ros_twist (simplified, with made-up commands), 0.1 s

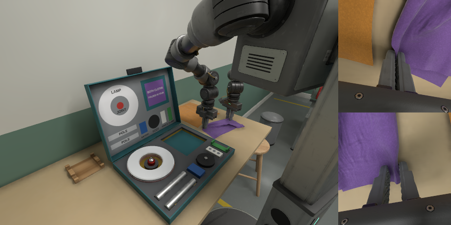R 419 -220 14, 0 0 -100, 100 6 0, 16. L 406 -8 18, 0 0 -100, -96 -28 0, 2. Base. Camera -225 582 546, 77 -43 -47, -48 -88 2

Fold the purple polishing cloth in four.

right_twist: {linear: {x: -0.007, y: 0.000, z: 0.000}, angular: {x: 0.00, y: 0.00, z: 0.00}}
right_gripper: {position: 0.008}
left_twist: {linear: {x: 0.000, y: 0.000, z: 0.000}, angular: {x: 0.00, y: 0.00, z: 0.00}}
left_gripper: {position: 0.003}
cmd_vel: {linear: {x: 0.000, y: 0.000}, angular: {z: 0.00}}
